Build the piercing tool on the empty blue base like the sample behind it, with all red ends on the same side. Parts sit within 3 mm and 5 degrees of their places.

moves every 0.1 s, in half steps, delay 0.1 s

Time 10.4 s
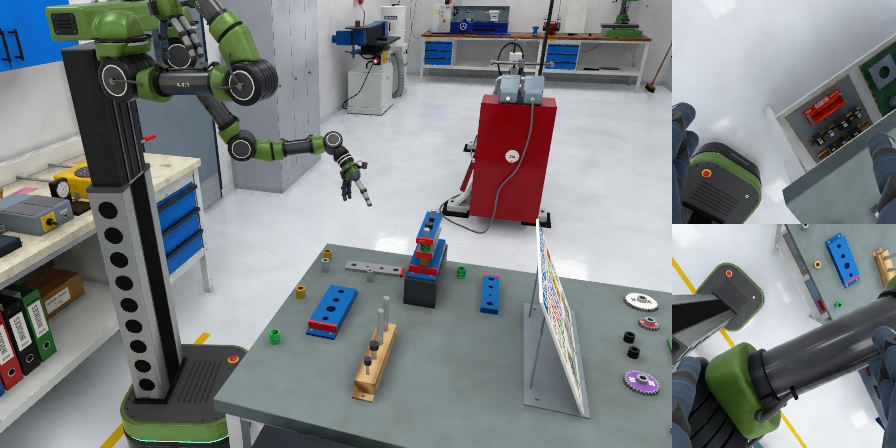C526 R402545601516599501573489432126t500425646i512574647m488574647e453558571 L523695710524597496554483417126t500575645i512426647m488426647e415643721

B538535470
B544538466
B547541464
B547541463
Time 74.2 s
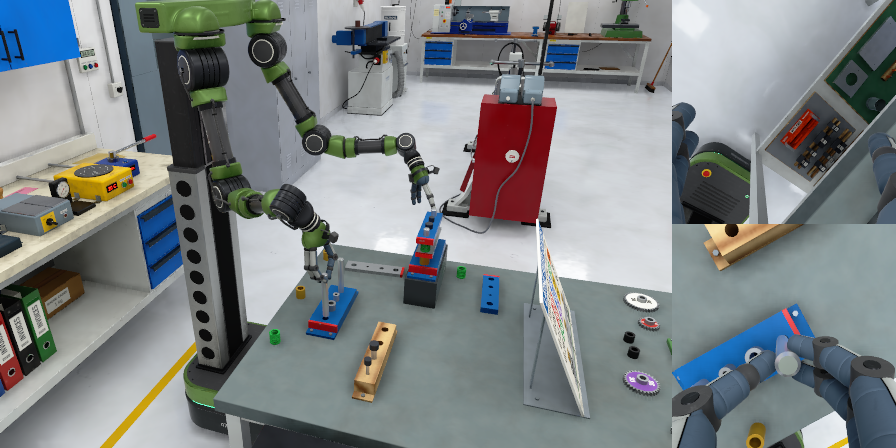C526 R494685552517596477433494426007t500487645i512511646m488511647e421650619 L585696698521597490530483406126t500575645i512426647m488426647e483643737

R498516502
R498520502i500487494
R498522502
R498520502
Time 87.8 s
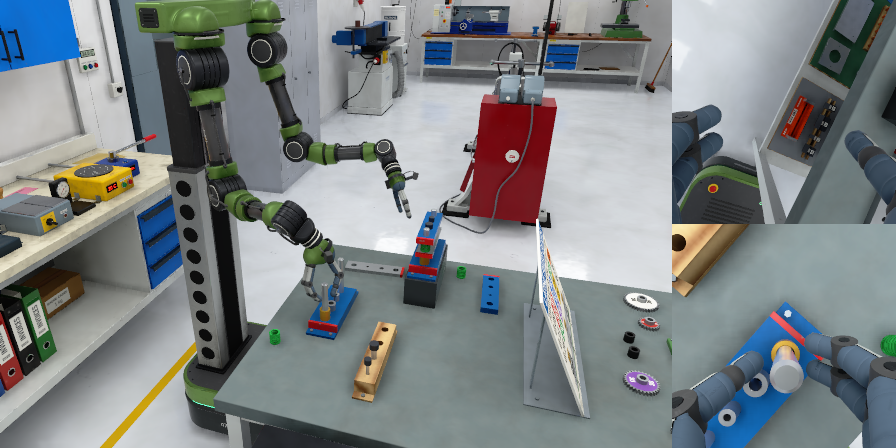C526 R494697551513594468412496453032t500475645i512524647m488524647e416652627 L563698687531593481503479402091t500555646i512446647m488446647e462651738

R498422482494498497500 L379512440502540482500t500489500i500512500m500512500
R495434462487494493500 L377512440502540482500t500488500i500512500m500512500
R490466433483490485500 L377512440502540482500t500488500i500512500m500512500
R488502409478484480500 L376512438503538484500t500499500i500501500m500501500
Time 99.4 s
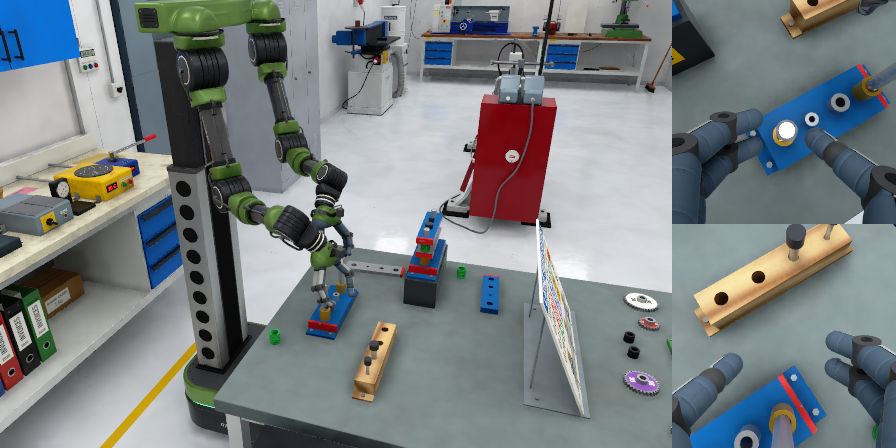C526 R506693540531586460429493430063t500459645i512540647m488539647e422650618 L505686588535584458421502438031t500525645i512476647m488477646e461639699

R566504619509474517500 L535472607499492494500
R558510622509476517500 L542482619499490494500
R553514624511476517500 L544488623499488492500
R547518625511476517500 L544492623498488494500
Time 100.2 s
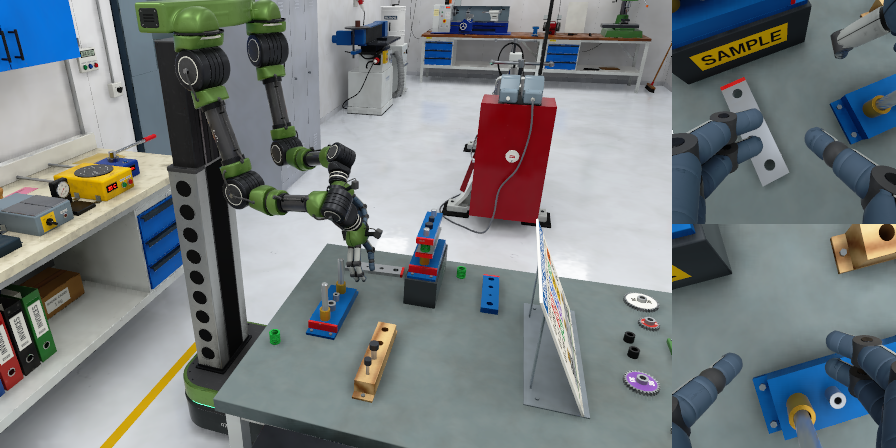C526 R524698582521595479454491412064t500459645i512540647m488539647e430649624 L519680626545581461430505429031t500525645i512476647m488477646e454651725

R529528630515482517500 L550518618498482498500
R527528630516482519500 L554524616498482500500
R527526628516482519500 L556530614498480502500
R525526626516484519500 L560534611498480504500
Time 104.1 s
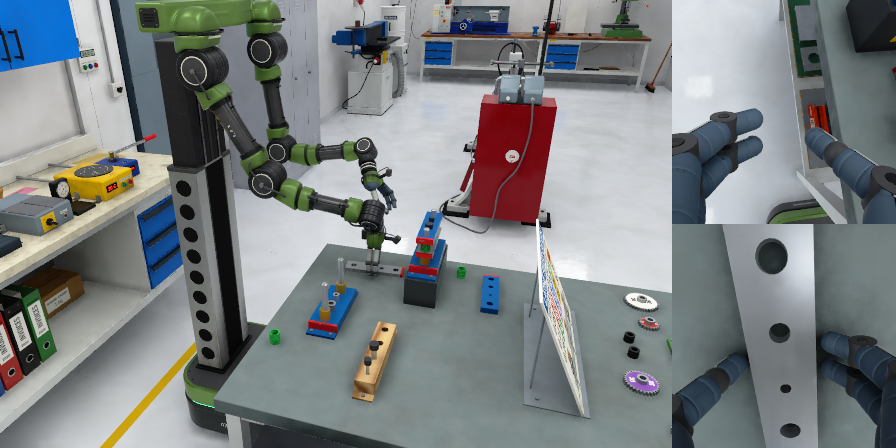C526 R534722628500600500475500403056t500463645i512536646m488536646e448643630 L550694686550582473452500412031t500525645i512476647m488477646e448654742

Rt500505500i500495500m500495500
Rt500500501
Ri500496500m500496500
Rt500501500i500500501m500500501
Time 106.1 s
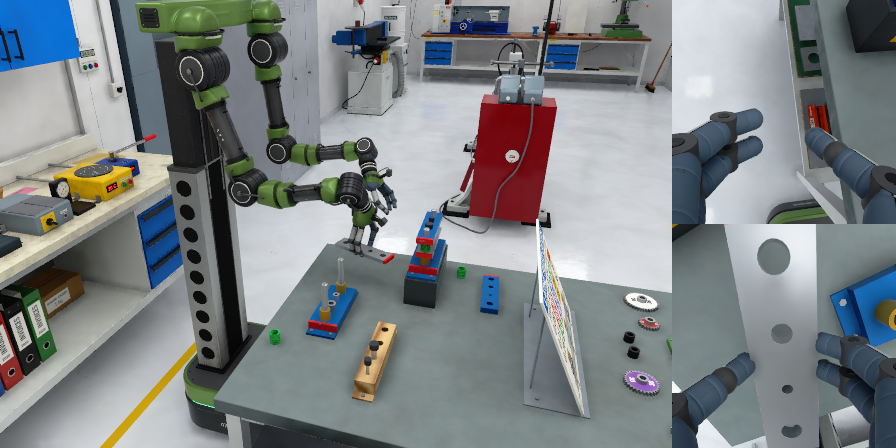C526 R523693609500600500435500424043t500470644i512530646m488530646e432649629 L550694686550582473452500412031t500525645i512476647m488477646e448654742

R460428433500546500500
R460432435500546500500
R463438437500546502500
R463446437500548502500
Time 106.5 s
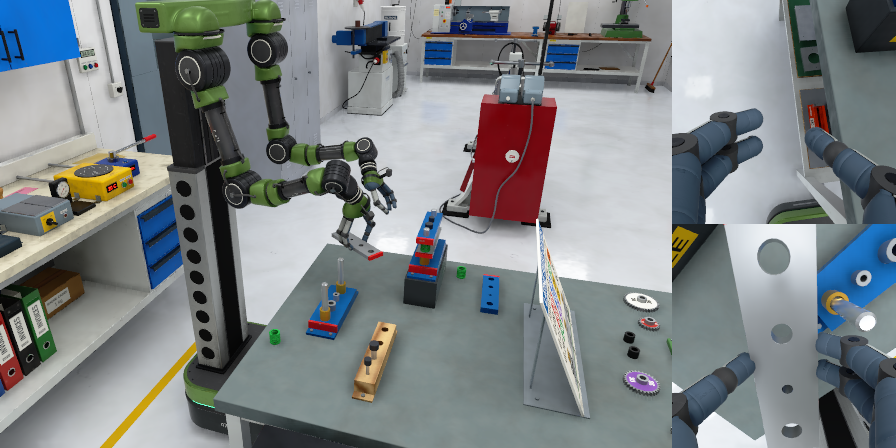C526 R517681597501600500416501445043t500470644i512530646m488530646e429650627 L550694686550582473452500412031t500525645i512476647m488477646e448654742

R463452439500548500500
R463460441500546500500
R465468443498546500500
R465478445498546500500
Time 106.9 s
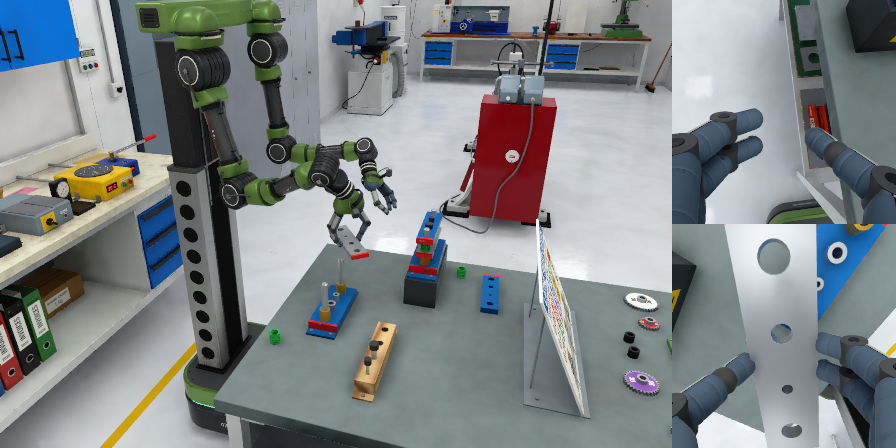C526 R511674586500600501404500471043t500470644i512530646m488530646e427650625 L550694686550582473452500412031t500525645i512476647m488477646e448654742

R468488449500548500500
R468500451500548500500
R468512453500546500500
R468524455498544500500
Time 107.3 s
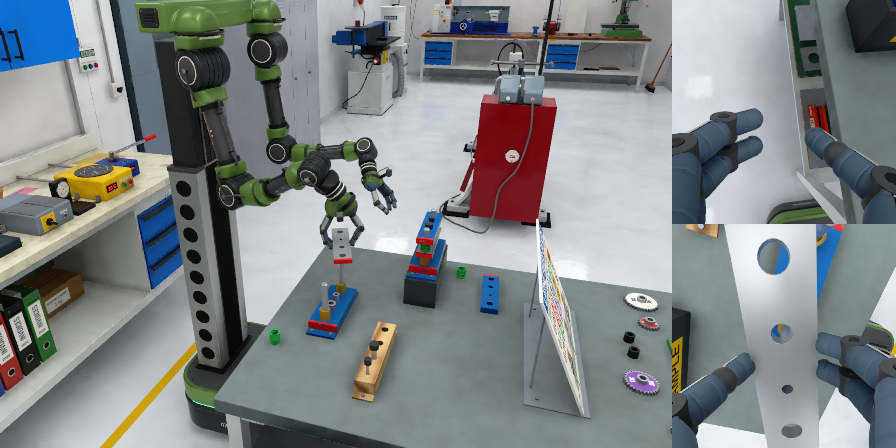C526 R505672576500600501400500499043t500470644i512530646m488530646e425651625 L550694686550582473452500412031t500525645i512476647m488477646e448654742

R471534460498542500500
R475538468498536500500
R482538479500526500500
R489530489500516500500
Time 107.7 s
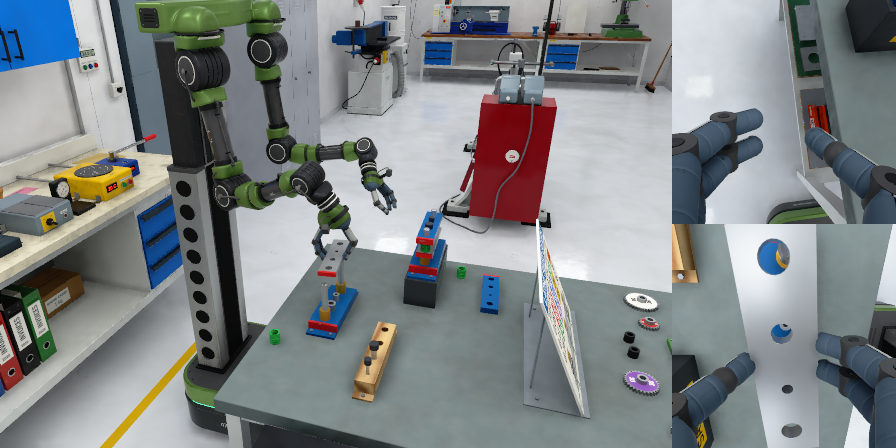C526 R501679569500600500403500524043t500470644i512530646m488530646e421652626 L550694686550582473452500412031t500525645i512476647m488477646e448654742

hold
R498500500498504500500
hold
R498492502t500543478i500461484
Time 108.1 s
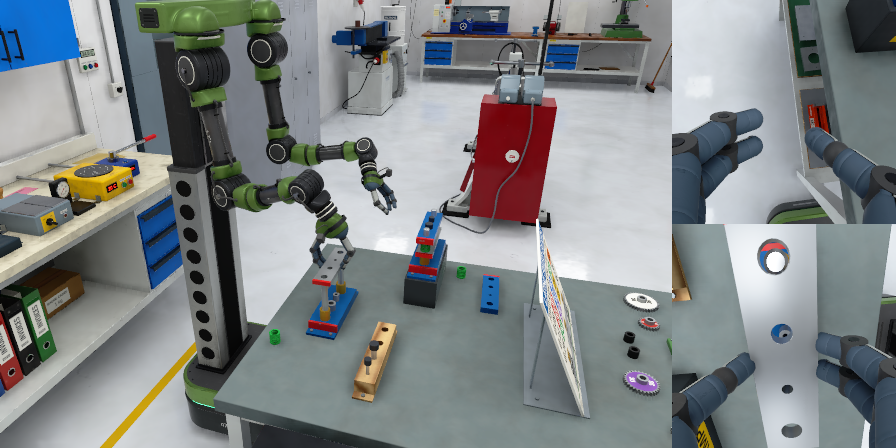C526 R499683567500600501405500531043t500470644i512530646m488530646e420652627 L550694686550582473452500412031t500525645i512476647m488477646e448654742

hold
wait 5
R498496504502500502500
R499502506
R499506506502498502500
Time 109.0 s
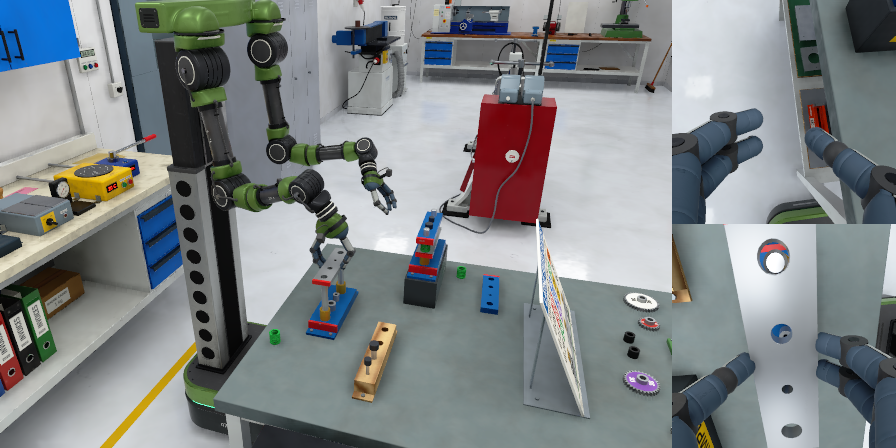C526 R499683567499600500405499531043t500470644i512530646m488530646e420652627 L550694686550582473452500412031t500525645i512476647m488477646e448654742

R498508504
R498510504
R498518502
R498538504
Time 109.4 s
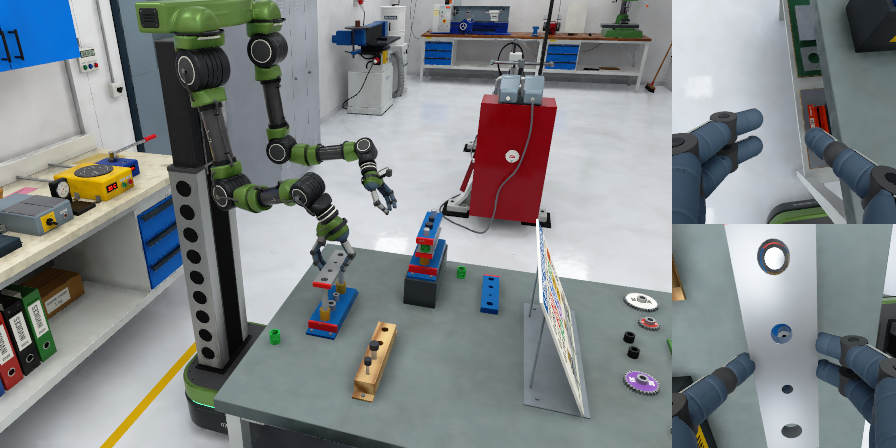C526 R500686568499600501405498531043t500470644i512530646m488530646e420652627 L550694686550582473452500412031t500525645i512476647m488477646e448654742

R498560504
R498578504
R498582502
R498566502
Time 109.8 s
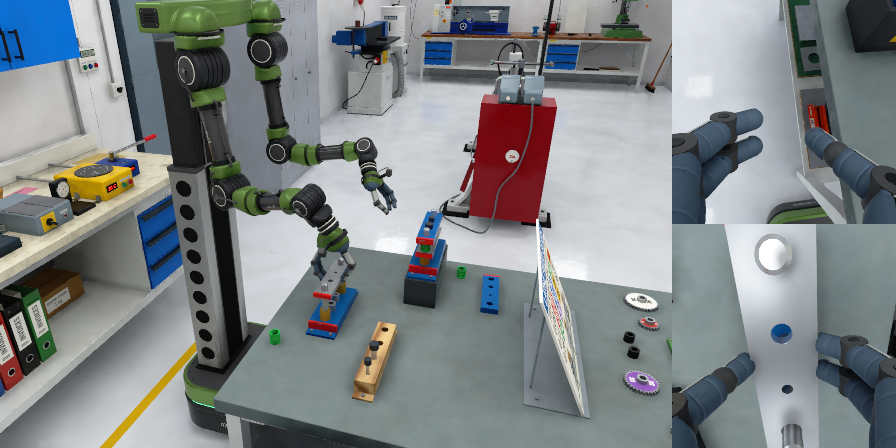C526 R500696568498600501405498531043t500470644i512530646m488530646e419652628 L550694686550582473452500412031t500525645i512476647m488477646e448654742

R498544502
R498522502
R498510504
hold
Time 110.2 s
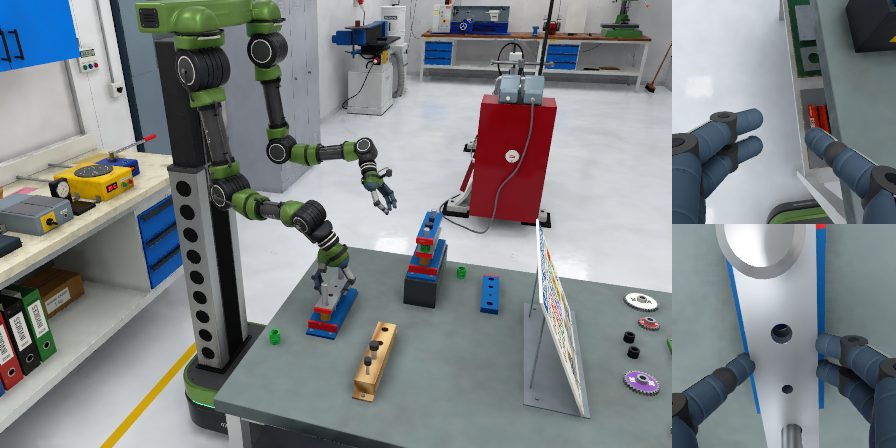C526 R500706568498600501405498531043t500470644i512530646m488530646e418652629 L550694686550582473452500412031t500525645i512476647m488477646e448654742

hold
hold
R498502502t500524492i500479494m500479494
Rt500499500i500499500m500499500
Rt500499500i500501500m500501500
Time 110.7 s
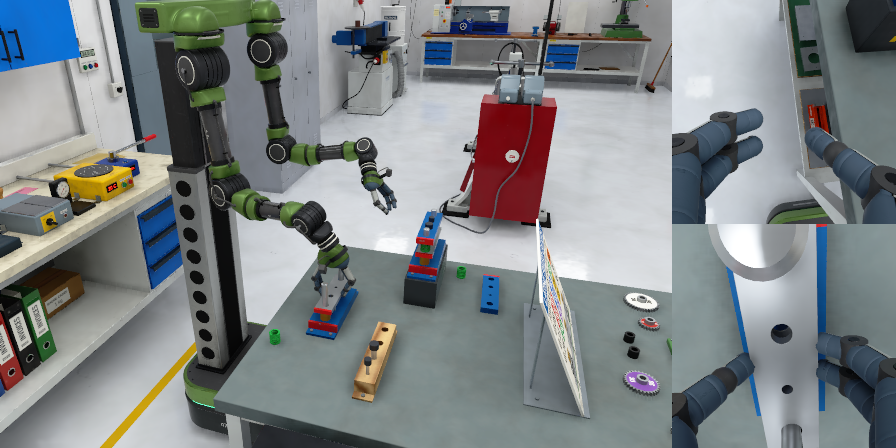C526 R500707568498600501405498531043t500470644i512530646m488530646e418652629 L550694686550582473452500412031t500525645i512476647m488477646e448654742

Rt500498500i500503500m500503500
Rt500498500i500503500m500503500
hold
hold
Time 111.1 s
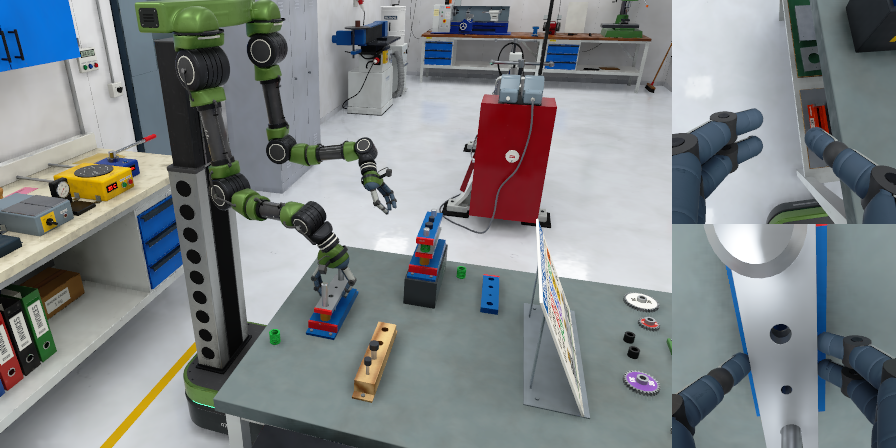C526 R500707568499600501405498531049t500466644i512533646m488533646e418652629 L550694686550582473452500412031t500525645i512476647m488477646e448654742

hold
Ri500501500m500501500
Rt500498501i500502500
Rm500501500
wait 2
Rm500501500
hold
R498484502t500505500i500495500m500496500
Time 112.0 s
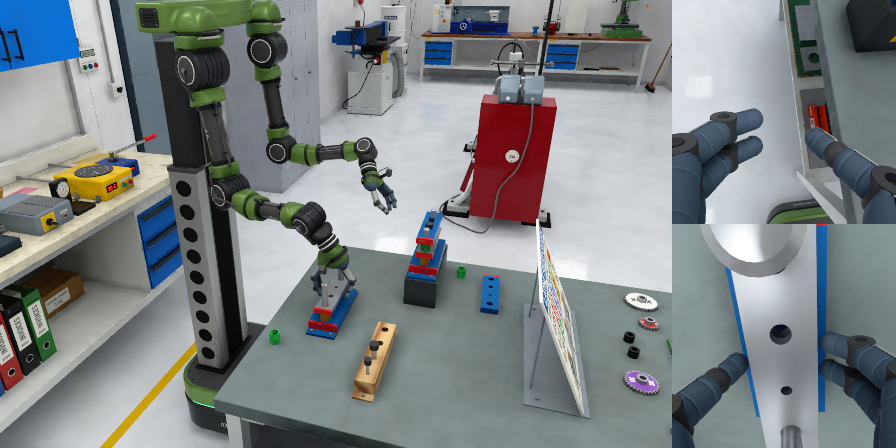C526 R500707568499600501405498531054t500464645i512535646m488535646e418652629 L550694686550582473452500412031t500525645i512476647m488477646e448654742

R498462502
R498440502
R498426502t500504500i500497500m500497500
R498418500t500514497i500489498m500489498
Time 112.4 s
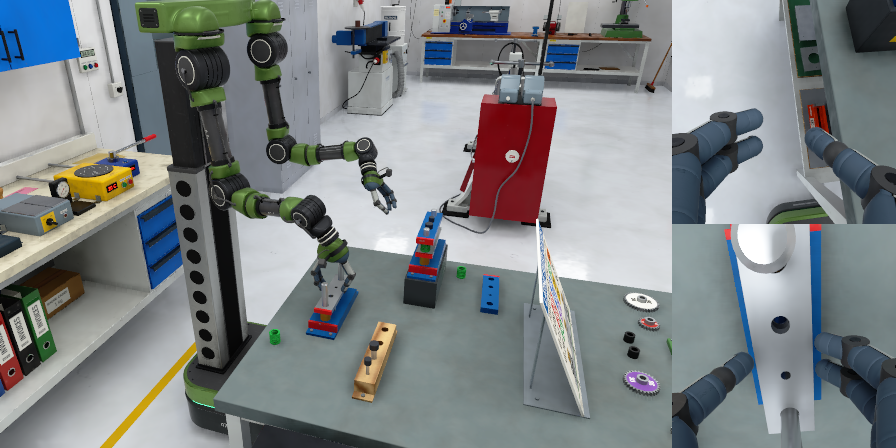C526 R500701568499600501405498531046t500468645i512531646m488531646e418652629 L550694686550582473452500412031t500525645i512476647m488477646e448654742

R498416500t500500501i500499500m500499500
R492418495498498500500t500497501
R477422486494494497500
R455434470487488493500t500497500
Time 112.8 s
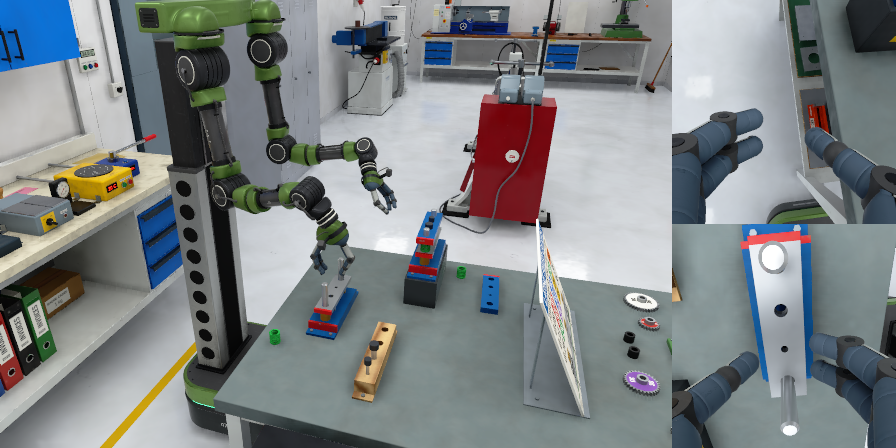C526 R499687567499600500405499530041t500471645i512528646m488528646e419652628 L550694686550582473452500412031t500525645i512476647m488477646e448654742

R430450454481480488500
R413472441473476488500
R406496434467474489500
R408522435465472495500
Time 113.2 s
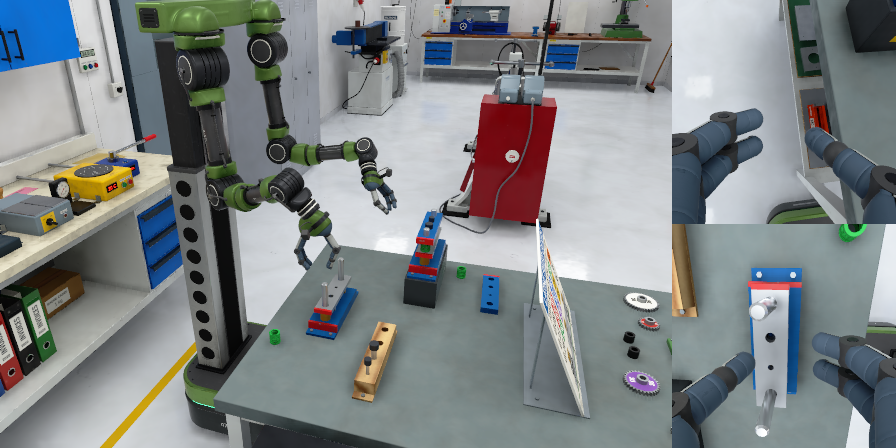C526 R488679559506599489402508518043t500469645i512529646m488530646e415653630 L550694686550582473452500412031t500525645i512476647m488477646e448654742

R412544437464474499500
R419564441462476505500
R423578442460478507500
R429586446459480511500
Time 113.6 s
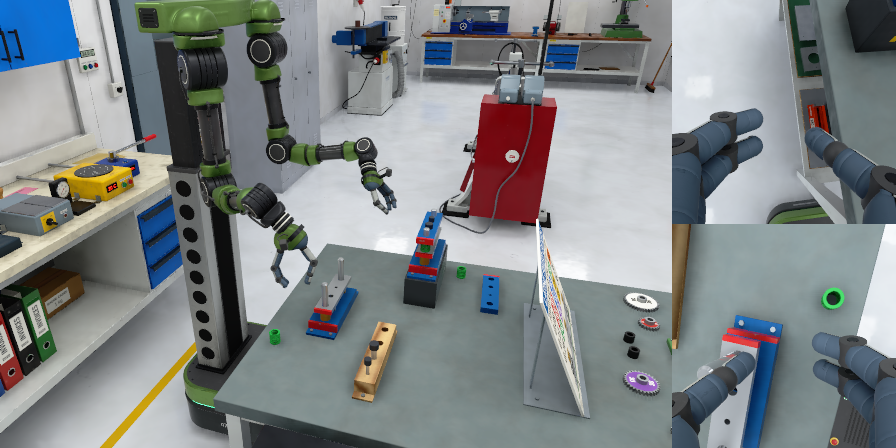C526 R473687547510595469401511501044t500469645i512530646m488530646e407654636 L550694686550582473452500412031t500525645i512476647m488477646e448654742

R434588449459482513500
R442580457463484513500
R455564464471488510500
R470542476481492508500
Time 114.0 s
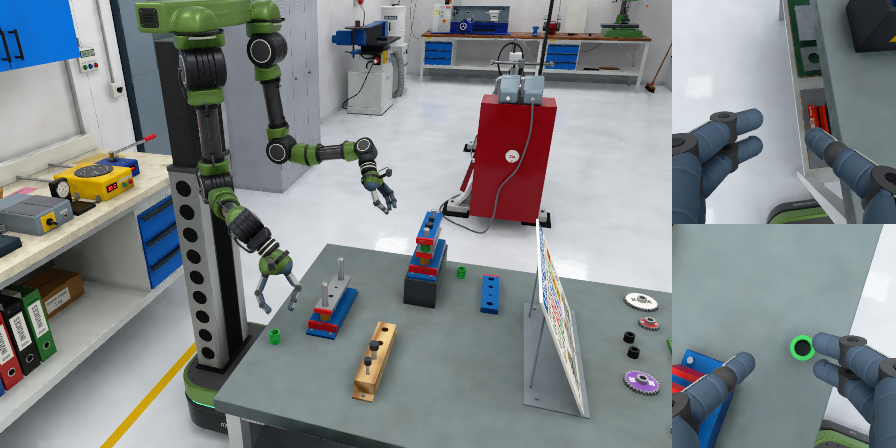C526 R463702538508586450401503489044t500469645i512530646m488530646e404654642 L550693686550582473452500412031t500525645i512476647m488477646e448654742

R483520487
R492506497
hold
hold
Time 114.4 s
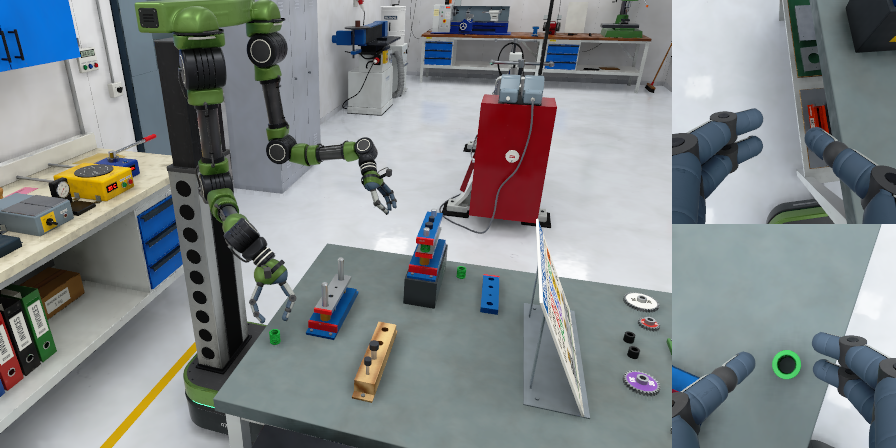C526 R460706535507583445401500486044t500469645i512530646m488530646e404654643 L550694686550582473452500412031t500525645i512476647m488477646e448654742

hold
R500518502
R502540502498500498500t500504500i500497500m500497500
R502558502t500505500i500496500m500496500
R500562502
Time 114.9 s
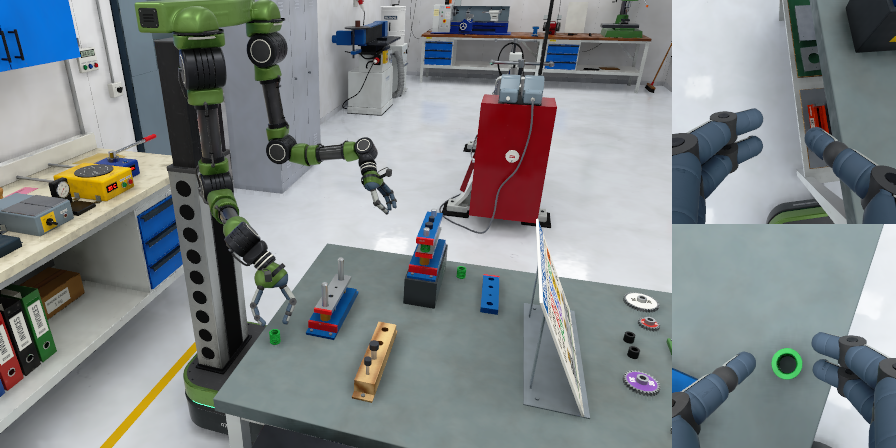C526 R460710535508583445401500486041t500471645i512529646m488529646e404654643 L550694686550582473452500412031t500525645i512476647m488477646e448654742

R498558500t500504499i500497500m500497500
R498548500t500515495i500489497m500489497
R498530500t500504499i500497500m500497500
Rt500497501i500501501m500501501
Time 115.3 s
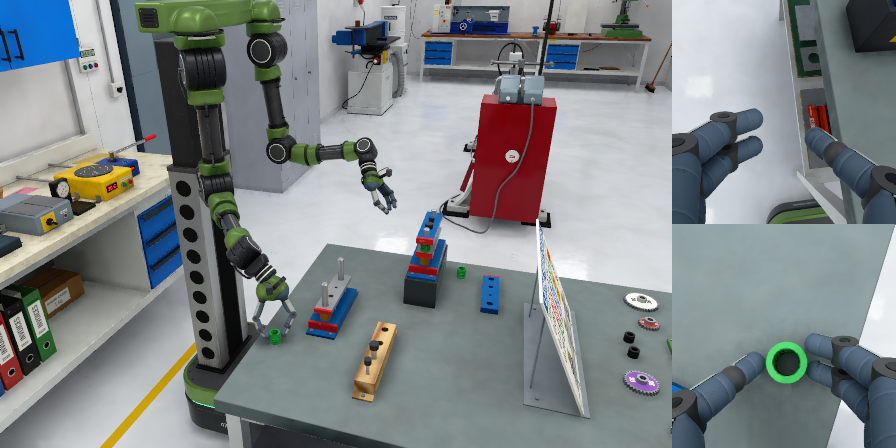C526 R460720535508583444401500486025t500480643i512521645m488522645e405654641 L550694686550582473452500412031t500525645i512476647m488477646e448654742

Rt500492503i500505502m500504502
R498500502
Rt500498501m500501500
hold
hold
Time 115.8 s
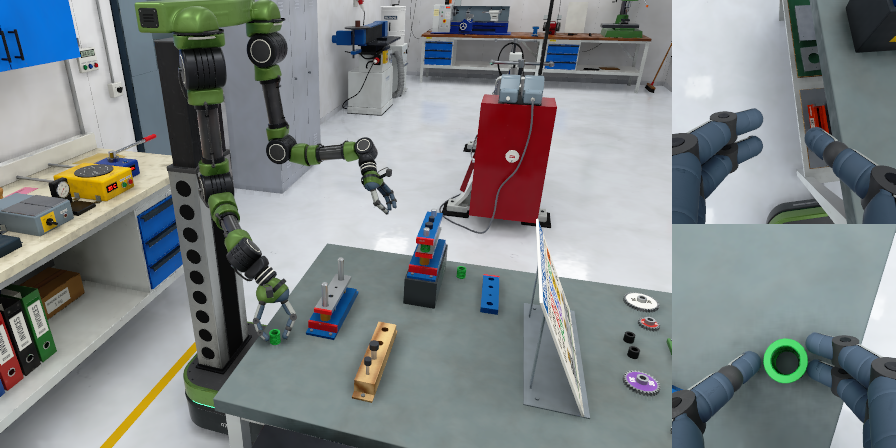C526 R460721535508583444401500486034t500474646i512525647m488525646e405654641 L550694686550582473452500412031t500525645i512476647m488477646e448654742

hold
R500500500
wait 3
Rt500506500i500495500m500496501
Rm500496500
Rt500506500i500495500m500495500
Rt500506500i500494500m500494500
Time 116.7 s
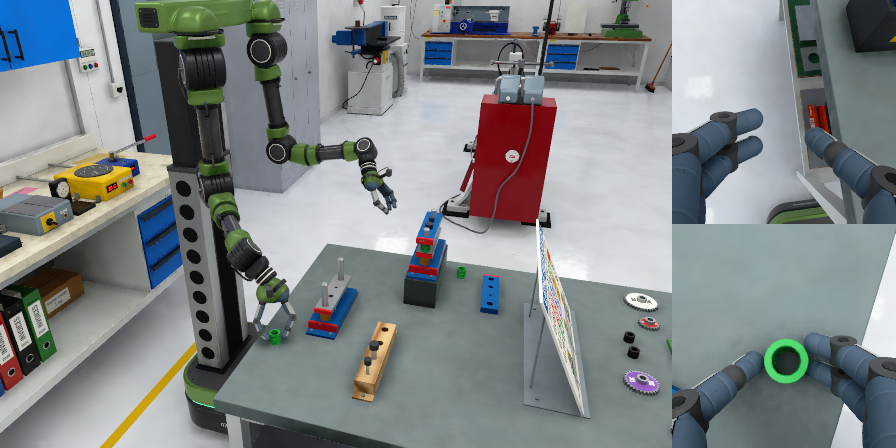C526 R460721535508583444401500486029t500477646i512522647m488524647e405654641 L550694686550582473452500412031t500525645i512476647m488477646e448654742

Rt500506500i500495500
Rt500501500i500494500m500499500
Rt500505498i500497499m500497499
Rt500510495i500493497m500492497
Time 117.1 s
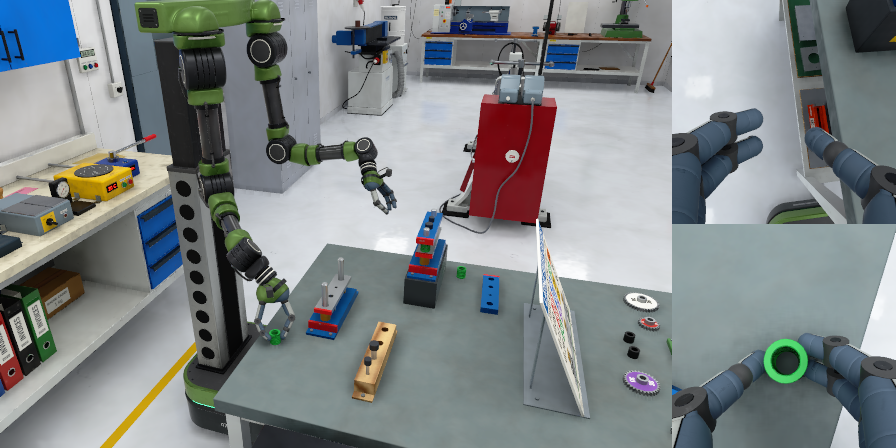C526 R460720535508583444401500486023t500481647i512519647m488522647e405654641 L550694686550582473452500412031t500525645i512476647m488477646e448654742

Rt500516493i500490495m500488496
Rt500516494i500489496m500487496
R498490502t500514495i500489496
R498472502
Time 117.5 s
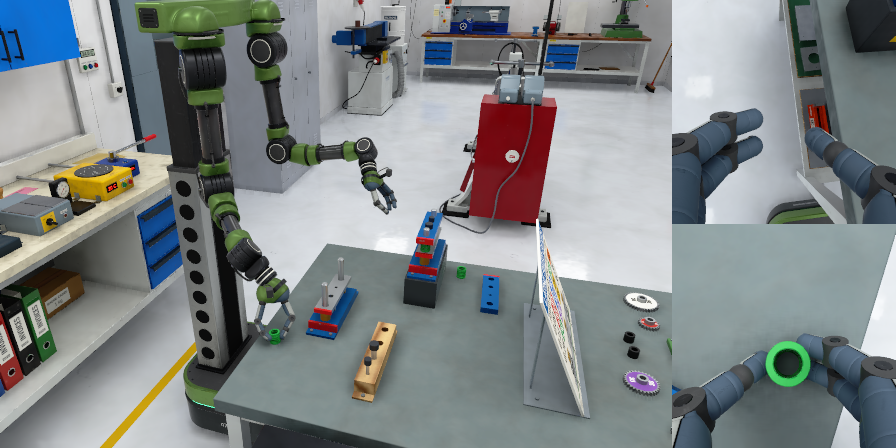C526 R460721535508583444401500486020t500483645i512518646m488521647e405654641 L550694686550582473452500412031t500525645i512476647m488477646e448654742

R502452504500496500500t500511496i500491497m500488497
R508436505500492500500t500509497i500492497m500490497
R521426512502486502500t500510497m500489497
R534414519502478502500t500511496i500491497m500488496
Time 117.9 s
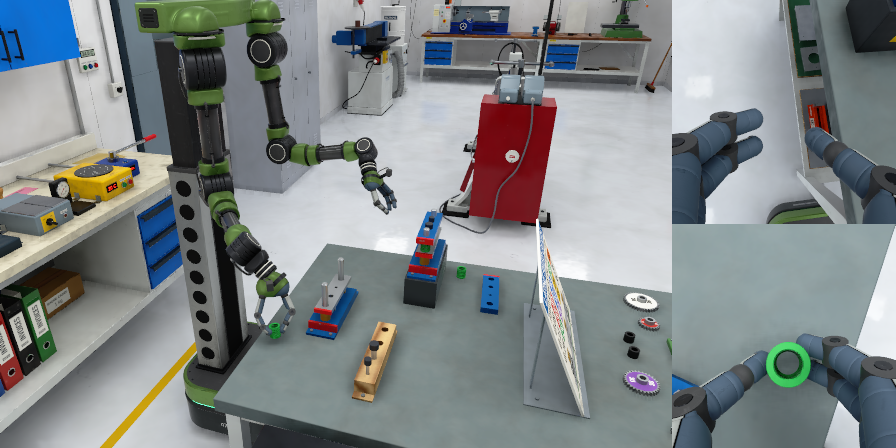C526 R461714536509583445401500484020t500483645i512518646m488522647e404654642 L550694686550582473452500412031t500525645i512476647m488477646e448654742

R548404526502472502500t500513495i500490497m500487496
R557398531502470502500t500514494i500489496
R565396535502472502500t500514495m500487496
R571396536502474502500
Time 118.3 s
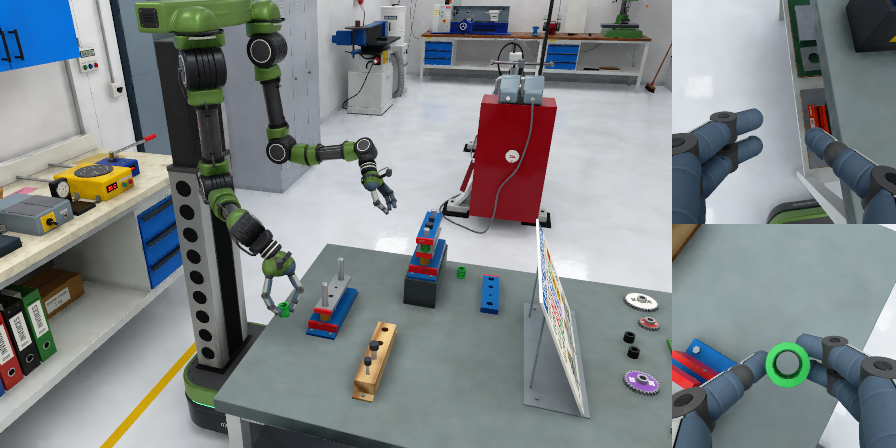C526 R469699540516584447405499470020t500483645i512517646m488521647e405654641 L550694686550582473452500412031t500525645i512476647m488477646e448654742

R575404538502474502500
R580418539500472500500
R578440540500470500500
R571468536500468500500
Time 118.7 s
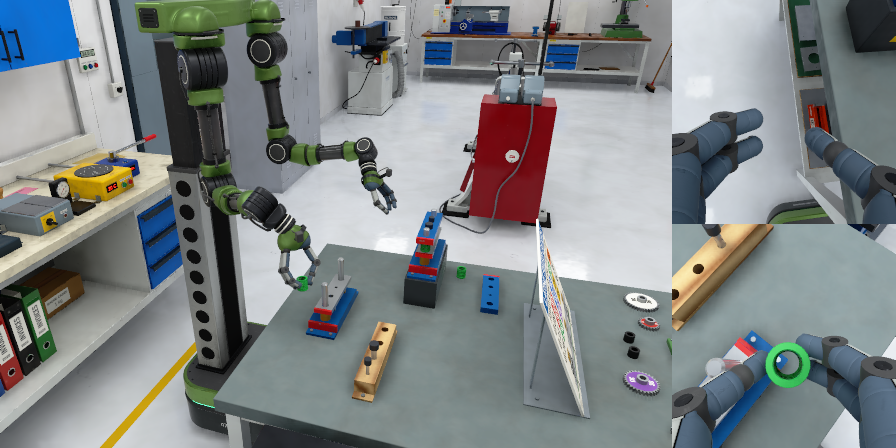C526 R482683546523584451410498456020t500483645i512517646m488521647e408654636 L550694686550582473452500412031t500525645i512476647m488477646e448654742

R557494529500470500500
R538516521500476500500
R521520514498486498500t500511496i500491497m500488496
R509516507t500509497i500493498m500490497
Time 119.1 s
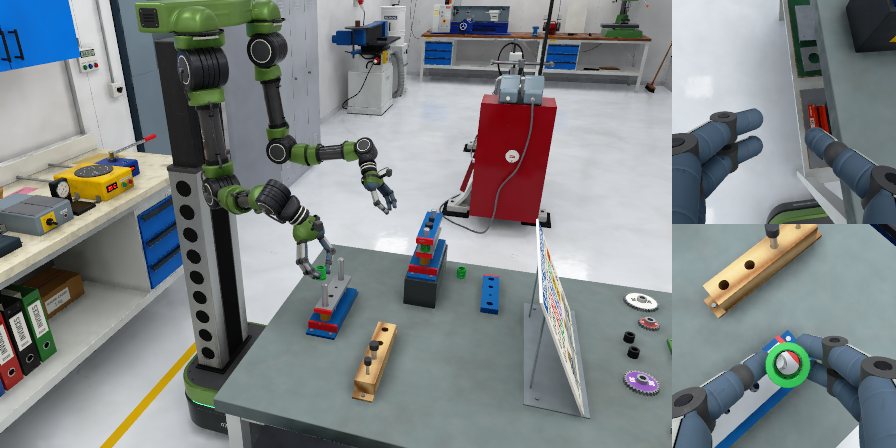C526 R493680551530584455419498441020t500483645i512517646m488521647e411653632 L550694686550582473452500412031t500525645i512476647m488477646e448654742

R502506504500496498500
hold
R498498502
hold
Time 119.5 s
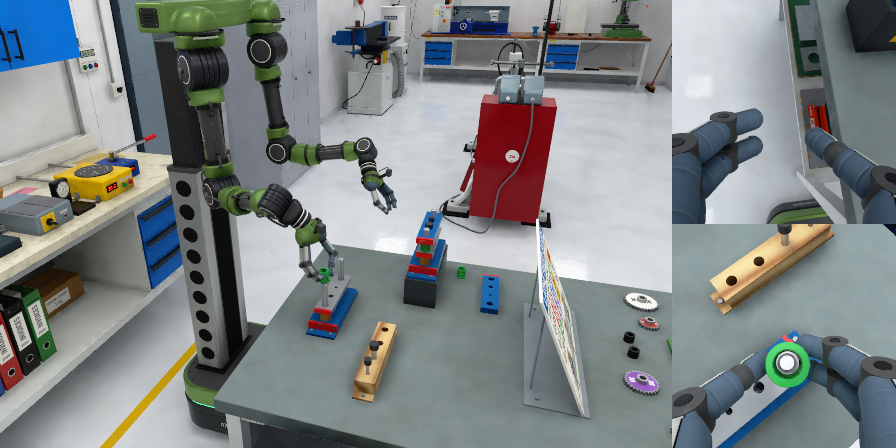C526 R494682552533584456421498438020t500482645i512518646m488521647e411653632 L550693686550582473452500412031t500525645i512476647m488477646e448654742

R498498502500500502500
R500502500504500506500
R502504498507500509500
R500508498
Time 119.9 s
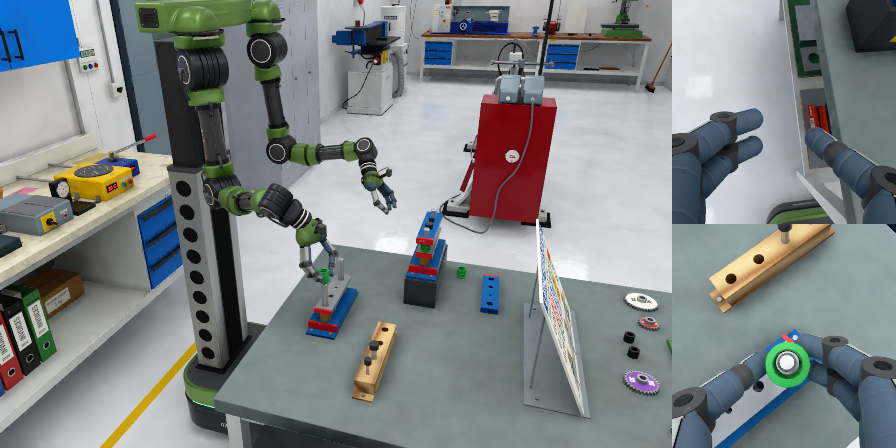C526 R494683552531585457422497438020t500482645i512518646m488521647e411653632 L550694686550582473452500412031t500525645i512476647m488477646e448654742

R500510500
R498516502502500502500
R498522502
R498536502
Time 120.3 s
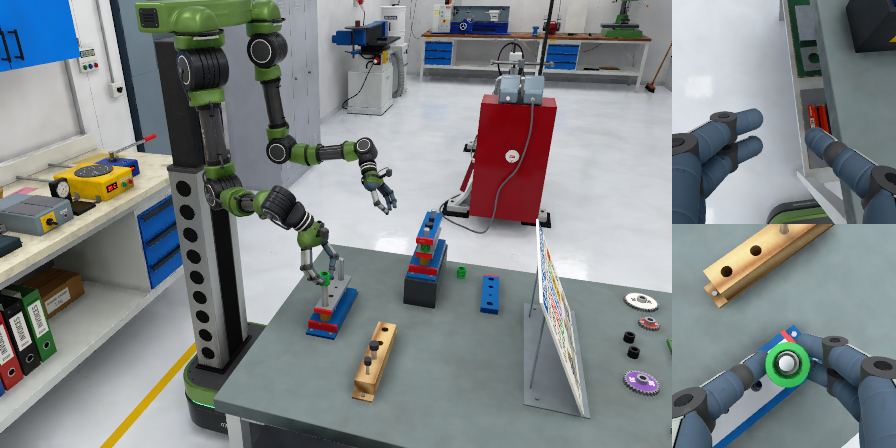C526 R494685551529587459422497438020t500482645i512518646m488521647e413653630 L550694686550582473452500412031t500525645i512476647m488477646e448654742

R498552502
R498564502
R498566502
R498556502
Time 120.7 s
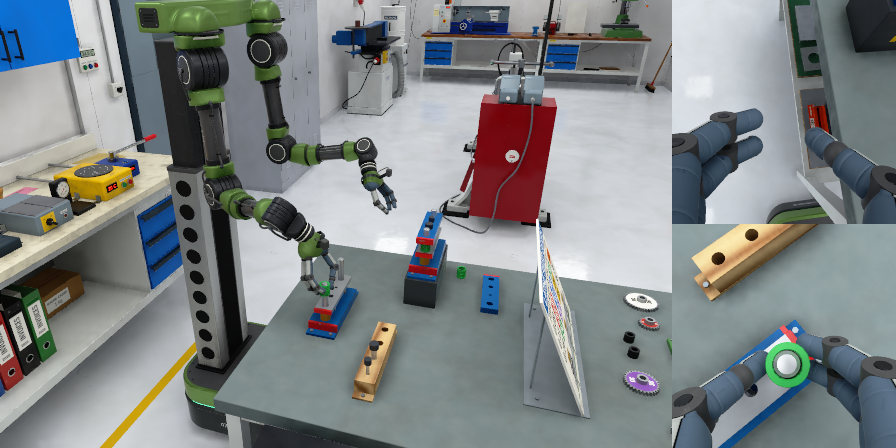C526 R494694551528587460422497438020t500482645i512518646m488521647e412653631 L550694686550582473452500412031t500525645i512476647m488477646e448654742

R498542502
R498526502
R498516502
hold
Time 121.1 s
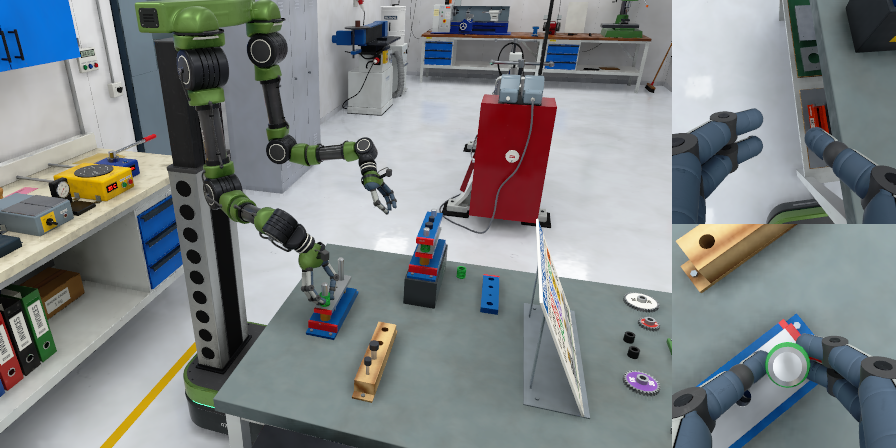C526 R494701551529587459422497438020t500482645i512518646m488521647e412653632 L550694686550582473452500412031t500525645i512476647m488477646e448654742

hold
hold
Rt500507498i500494498m500492497
Rt500502499i500498499m500497499
Rt500499500i500501500m500501500
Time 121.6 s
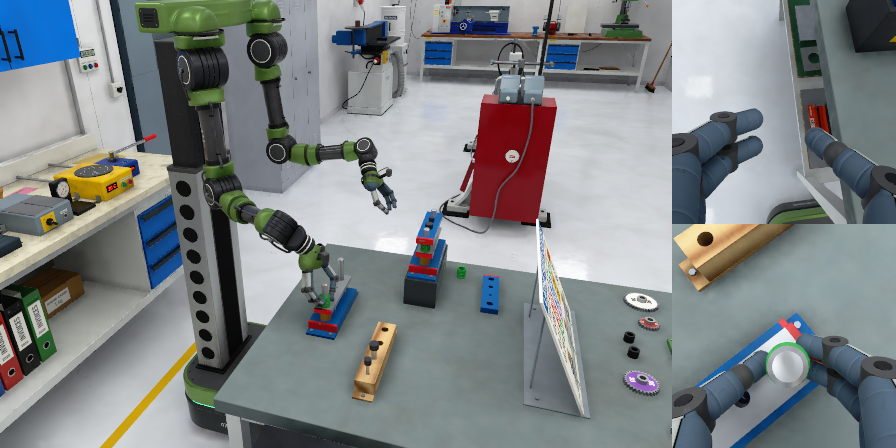C526 R494702551529587459422497438020t500482645i512518646m488521647e412653632 L550694686550582473452500412031t500525645i512476647m488477646e448654742

Rt500498500i500502500m500502500
Rt500497500i500503500m500504500
Rt500496500i500504500m500504500
Ri500504500
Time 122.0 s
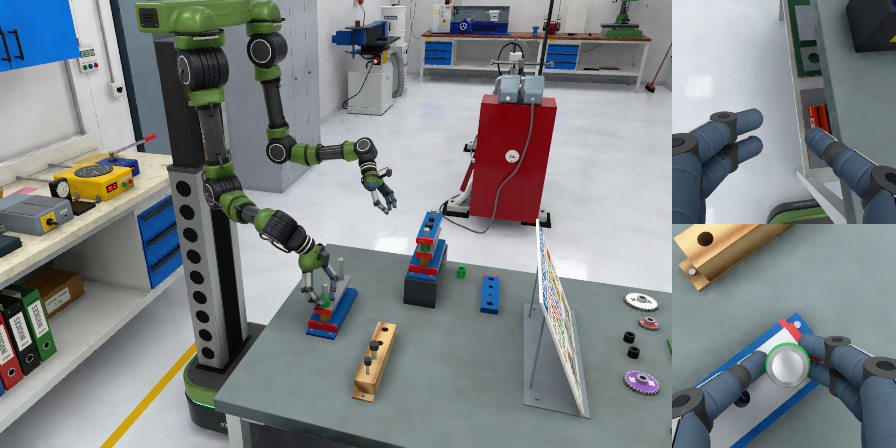C526 R494702552529587459422497438025t500480645i512520647m488524647e412653632 L550694686550582473452500412031t500525645i512476647m488477646e448654742

Rt500496500m500499500
Ri500502500m500499500
hold
Ri500501500
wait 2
R498474500 L494500521500494500500
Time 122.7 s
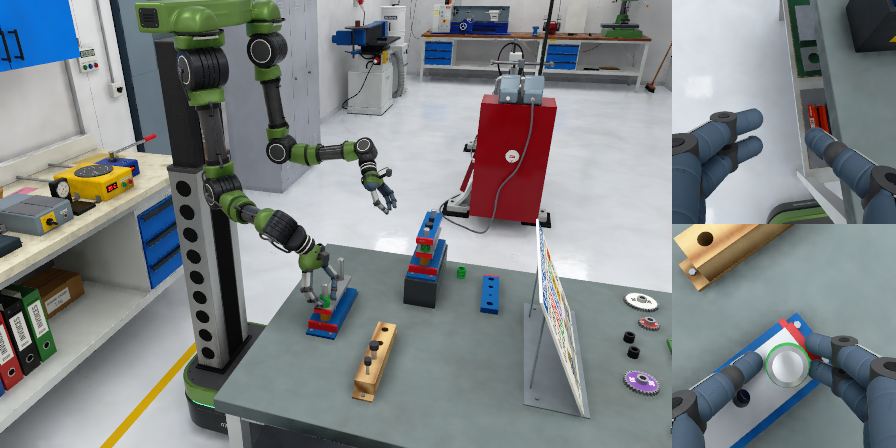C526 R494702552529587459422497438033t500475645i512524647m488525647e412653632 L550694686550582473452500412031t500525645i512476647m488477646e448654742

R498448500 L488500543500490500500
R498426502 L482498570500484500500
R496418502 L477498588500482500500
R486416505498502500500 L474498601500478500500
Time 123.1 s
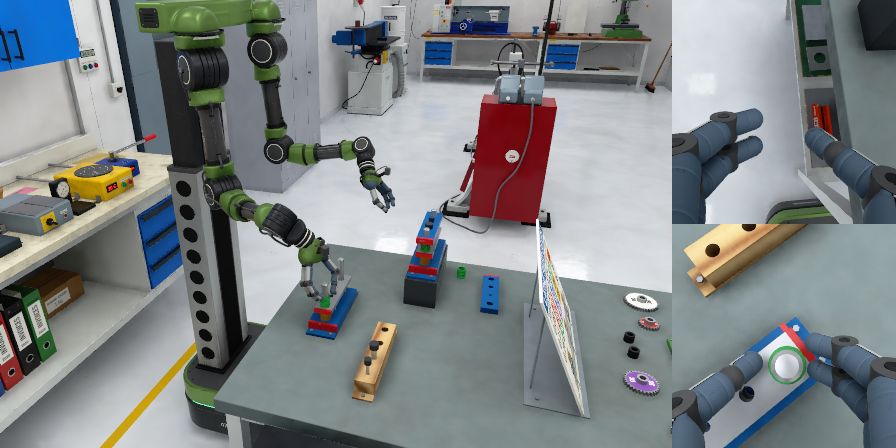C526 R494696551529587459422497438033t500475645i512524647m488525647e412653631 L548694692551582475457500410031t500525645i512476647m488477646e444654744

R470422507498502498500 L473500607500476500500
R437450513495502492500 L473500605500476500500
R407486518495502488500 L474500597500478500500
R391528521495504488500 L478500578500482500500
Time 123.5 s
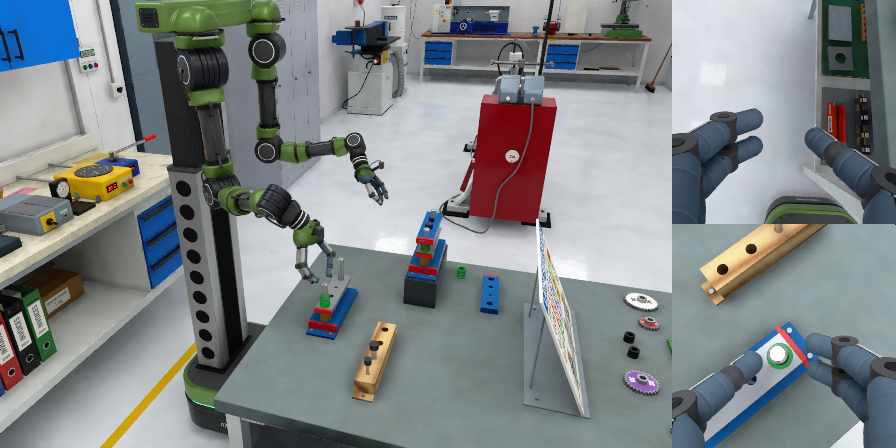C526 R490683552530586458421497439033t500475645i512524647m488525647e410654633 L544694709554582482469500405031t500525645i512476647m488477646e434654745

R393552519493504491500 L485500557500488498500
R413558515 L491500535500492498500
R437550513496502496500
R464532507
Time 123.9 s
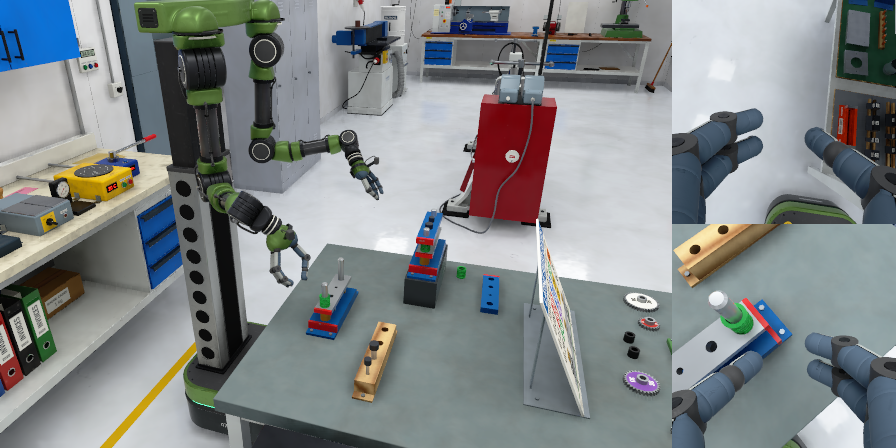C526 R472689555534582455420500440033t500475645i512524647m488525647e402654647 L541694720556582486477499403031t500525645i512476647m488477646e428653745

R482516504498500500500
hold
hold
R498500502
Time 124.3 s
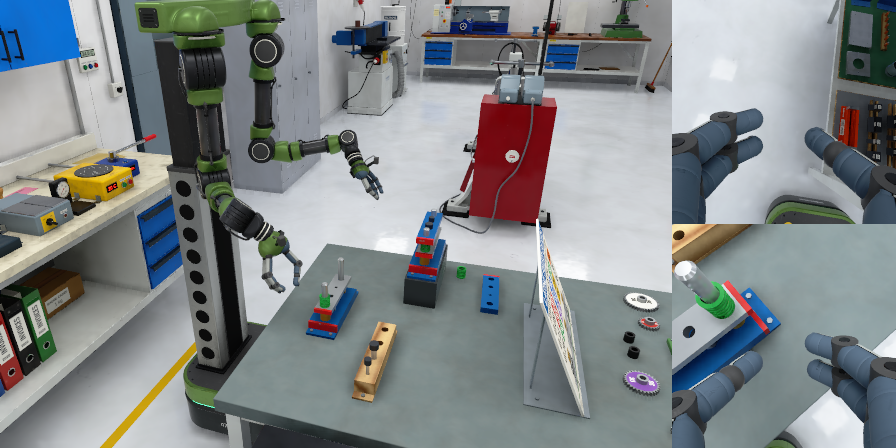C526 R468693556534582454420500440033t500475645i512524647m488525647e401653650 L542694721556582487478499402031t500525645i512476647m488477646e428653745

hold
B500503500
B500513500
B500527500
B500540500
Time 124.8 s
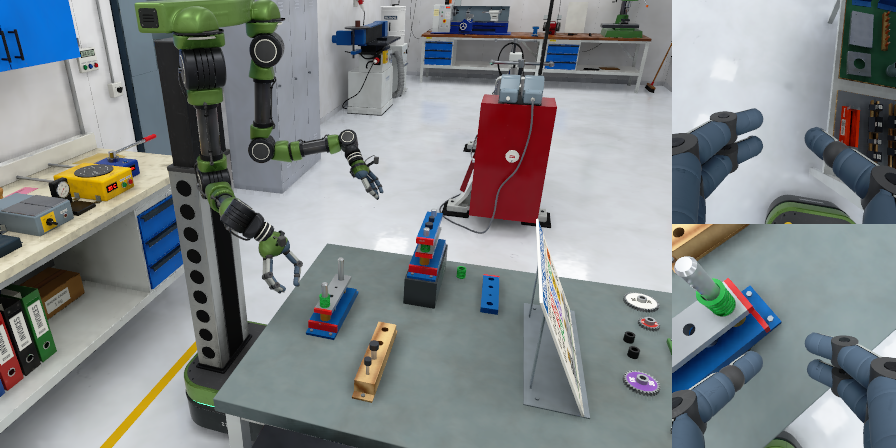C526 R469694557534582454420500440033t500475645i512524647m488525647e401653652 L542693722556582487478500402031t500525645i512476647m488477646e429653747

B500550500
B500556500
B500558501
B500556501
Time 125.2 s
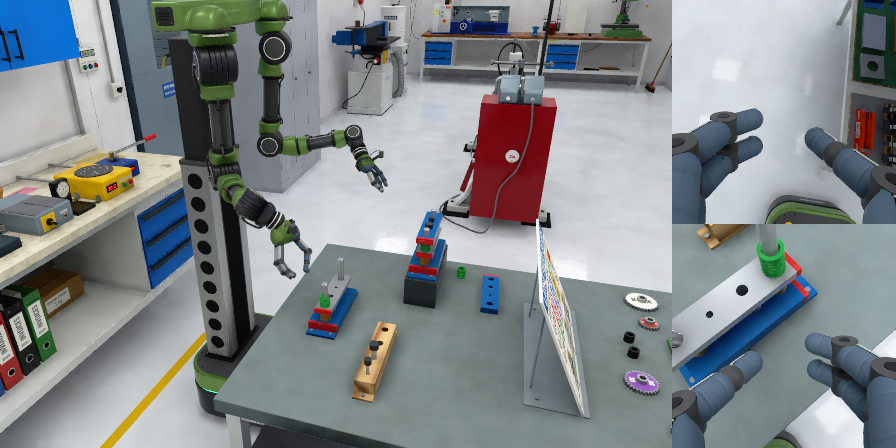C526 R475693578534582454420499440033t500475645i512524647m488525647e408653673 L549694743556582487478499402031t500525645i512476647m488477646e435653766

B500550500
B500541500
R496502494 B500530500
B500517500
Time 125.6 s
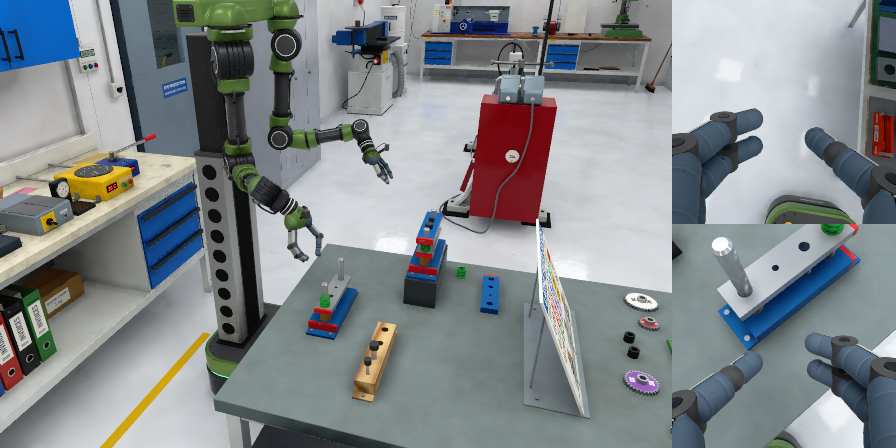C526 R483693600534582453420499440033t500475645i512524647m488525647e415653693 L556694765556582486478499402031t500525645i512476647m488477646e442653788

B501506499
B503503495
B506507488
B509514481
